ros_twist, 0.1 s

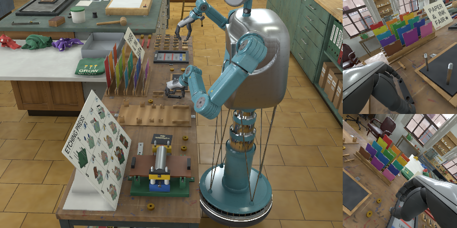R 345 -421 210, 0 0 -100, 100 0 0, 27, tips 14 26 124, 21 68 125, 4 68 125. L 387 -59 12, -4 -34 -94, -99 11 0, 53, tips 16 0 125, 16 -93 126, 6 -44 74. Base. Camera 340 1636 949, 3 -85 -53, -100 -4 0

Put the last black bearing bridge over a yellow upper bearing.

right_twist: {linear: {x: 0.000, y: 0.000, z: 0.000}, angular: {x: 0.00, y: 0.00, z: 0.00}}
right_gripper: {position: 0.027}
right_thumb: {thumb_x: 0.000, thumb_y: 0.000, thumb_z: 0.000}
right_index: {index_x: 0.000, index_y: 0.000, index_z: 0.000}
right_middle: {middle_x: 0.000, middle_y: 0.000, middle_z: 0.000}
left_twist: {linear: {x: 0.001, y: 0.000, z: -0.005}, angular: {x: 0.00, y: 0.00, z: 0.00}}
left_gripper: {position: 0.046}
left_thumb: {thumb_x: 0.001, thumb_y: -0.009, thumb_z: 0.000}
left_index: {index_x: 0.000, index_y: 0.011, index_z: 0.000}
left_middle: {middle_x: 0.000, middle_y: 0.000, middle_z: 0.000}
cmd_vel: {linear: {x: 0.000, y: 0.000}, angular: {z: 0.00}}
